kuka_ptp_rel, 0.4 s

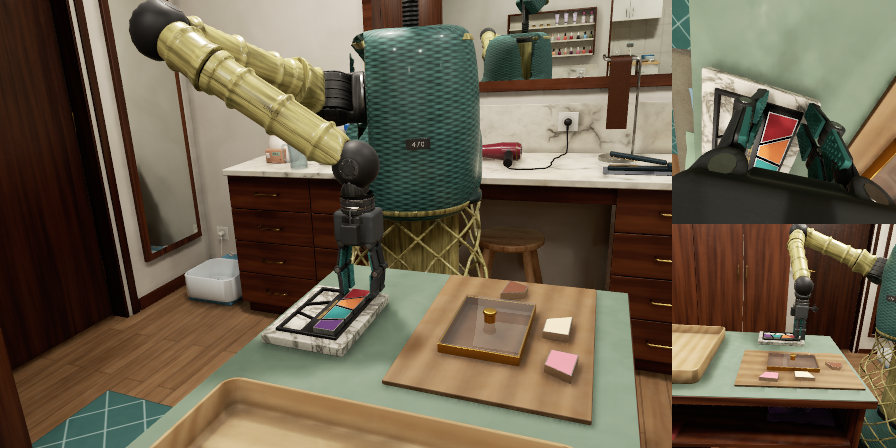R joints 118 38 45 122 -84 -57 -85, 588 -144 45, 0 0 -100, 36 93 0, 50. Torso joints 604. Base. Camera 1571 -104 464, -95 -8 -29, -6 100 -7

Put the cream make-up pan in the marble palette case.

PTP_REL {A1 0.39, A2 -0.02, A3 0.16, A4 0.05, A5 0.48, A6 -0.23, A7 -0.15}
